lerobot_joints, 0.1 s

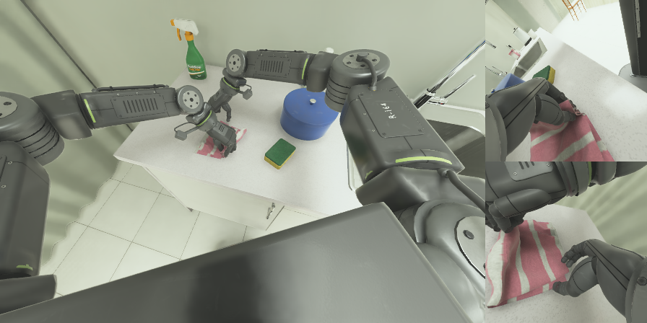R joints 90 25 -102 69 124 -60 -58, 570 -58 945, -4 -7 -100, -2 100 -7, 37, tips 13 15 105, 20 65 105, 5 65 105, -8 34 55, -18 33 50. L joints 93 18 -109 89 129 -53 -69, 436 -47 932, 1 0 -100, 53 85 0, 0, tips 11 -30 105, 21 -41 105, 3 -41 106, -9 -36 47, -18 -35 42. Torso joints 735. Camera 121 -18 1390, 50 -14 -86, -26 -97 0
{"right_j1.pos": 89.7, "right_j2.pos": 25.3, "right_j3.pos": -102.4, "right_j4.pos": 68.9, "right_j5.pos": 123.6, "right_j6.pos": -59.7, "right_j7.pos": -58.1, "right_grip.pos": 46, "right_thumb_x.pos": 12.5, "right_thumb_y.pos": 14.9, "right_thumb_z.pos": 104.6, "right_index_x.pos": 20.4, "right_index_y.pos": 64.9, "right_index_z.pos": 105.4, "right_middle_x.pos": 5.4, "right_middle_y.pos": 64.7, "right_middle_z.pos": 105.4, "right_ring_x.pos": -8.4, "right_ring_y.pos": 34.1, "right_ring_z.pos": 55.3, "right_little_x.pos": -18.4, "right_little_y.pos": 33.2, "right_little_z.pos": 50.2, "left_j1.pos": 92.6, "left_j2.pos": 18.2, "left_j3.pos": -108.7, "left_j4.pos": 89.0, "left_j5.pos": 128.6, "left_j6.pos": -52.9, "left_j7.pos": -69.1, "left_grip.pos": 0, "left_thumb_x.pos": 11.4, "left_thumb_y.pos": -30.4, "left_thumb_z.pos": 105.5, "left_index_x.pos": 21.4, "left_index_y.pos": -40.7, "left_index_z.pos": 105.1, "left_middle_x.pos": 3.1, "left_middle_y.pos": -41.1, "left_middle_z.pos": 106.2, "left_ring_x.pos": -8.9, "left_ring_y.pos": -36.2, "left_ring_z.pos": 46.9, "left_little_x.pos": -18.5, "left_little_y.pos": -35.4, "left_little_z.pos": 42.4, "t1.pos": 735.0}

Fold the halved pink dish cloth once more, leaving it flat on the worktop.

{"right_j1.pos": 89.8, "right_j2.pos": 28.6, "right_j3.pos": -102.9, "right_j4.pos": 72.6, "right_j5.pos": 123.6, "right_j6.pos": -54.5, "right_j7.pos": -47.8, "right_grip.pos": 56, "right_thumb_x.pos": 12.5, "right_thumb_y.pos": 10.8, "right_thumb_z.pos": 104.5, "right_index_x.pos": 19.9, "right_index_y.pos": 68.5, "right_index_z.pos": 105.3, "right_middle_x.pos": 5.3, "right_middle_y.pos": 67.8, "right_middle_z.pos": 105.4, "right_ring_x.pos": -8.5, "right_ring_y.pos": 34.3, "right_ring_z.pos": 55.4, "right_little_x.pos": -18.2, "right_little_y.pos": 33.3, "right_little_z.pos": 50.3, "left_j1.pos": 92.6, "left_j2.pos": 18.2, "left_j3.pos": -108.7, "left_j4.pos": 89.0, "left_j5.pos": 128.6, "left_j6.pos": -52.9, "left_j7.pos": -69.1, "left_grip.pos": 0, "left_thumb_x.pos": 14.7, "left_thumb_y.pos": -52.5, "left_thumb_z.pos": 96.8, "left_index_x.pos": 17.0, "left_index_y.pos": -31.0, "left_index_z.pos": 100.7, "left_middle_x.pos": 4.4, "left_middle_y.pos": -31.2, "left_middle_z.pos": 100.7, "left_ring_x.pos": -9.1, "left_ring_y.pos": -36.4, "left_ring_z.pos": 46.7, "left_little_x.pos": -18.1, "left_little_y.pos": -35.4, "left_little_z.pos": 42.3, "t1.pos": 734.6}
